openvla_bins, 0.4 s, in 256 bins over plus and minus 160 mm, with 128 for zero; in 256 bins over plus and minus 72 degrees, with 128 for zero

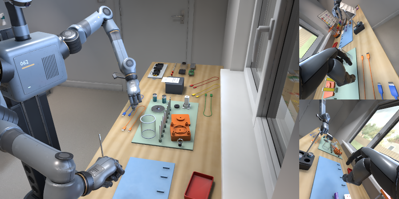R -117 252 818, 33 55 76, 54 -78 33, 18, tips 17 23 123, 26 70 125, 6 44 75, -13 40 67. L -80 32 1359, 18 88 45, -16 -42 89, 18, tips 17 -23 123, 26 -70 125, 6 -44 74, -13 -40 66. Base. Camera 797, -3 -87 -49

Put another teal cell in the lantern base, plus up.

128 128 128 128 128 128 47 128 128 128 128 128 128 128 128 128 128 128 128 176 98 178 129 125 134 46 128 128 128 128 128 128 128 128 128 128 128 128 128 128 128
